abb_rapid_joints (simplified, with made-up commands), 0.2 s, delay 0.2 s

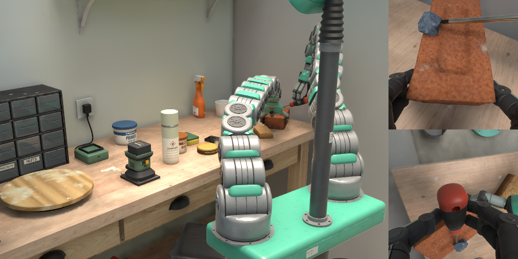R joints 26 17 12 7 -1 36 -137, 583 -619 138, 9 23 -97, -7 97 23, 26, tips 0 -22 145, 12 21 146, -12 22 146. L joints -32 24 -12 6 8 14 91, 657 -528 40, 40 -57 -72, -81 -59 1, 92, tips 0 53 146, 12 -55 147, -12 -56 147. Camera -856 1030 681, 78 -55 -30, -58 -81 -1
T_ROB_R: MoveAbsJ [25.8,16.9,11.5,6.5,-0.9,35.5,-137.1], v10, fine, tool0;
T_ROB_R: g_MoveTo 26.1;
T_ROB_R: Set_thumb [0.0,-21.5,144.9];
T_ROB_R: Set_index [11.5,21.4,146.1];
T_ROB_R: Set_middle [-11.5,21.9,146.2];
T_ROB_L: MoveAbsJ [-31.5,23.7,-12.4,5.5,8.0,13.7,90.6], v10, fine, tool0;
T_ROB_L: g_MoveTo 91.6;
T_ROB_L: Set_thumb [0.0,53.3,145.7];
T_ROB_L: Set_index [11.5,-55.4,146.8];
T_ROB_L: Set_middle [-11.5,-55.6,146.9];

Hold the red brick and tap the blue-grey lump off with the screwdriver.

T_ROB_R: MoveAbsJ [24.9,17.6,11.3,5.4,0.4,36.1,-136.0], v30, fine, tool0;
T_ROB_R: g_MoveTo 11.4;
T_ROB_R: Set_thumb [0.0,4.0,133.1];
T_ROB_R: Set_index [11.5,0.9,138.5];
T_ROB_R: Set_middle [-11.5,0.8,137.9];
T_ROB_L: MoveAbsJ [-31.5,23.8,-12.4,5.5,8.1,13.7,90.5], v10, fine, tool0;
T_ROB_L: g_MoveTo 77.1;
T_ROB_L: Set_thumb [0.0,24.8,143.3];
T_ROB_L: Set_index [11.5,-32.4,146.7];
T_ROB_L: Set_middle [-11.5,-33.6,146.8];
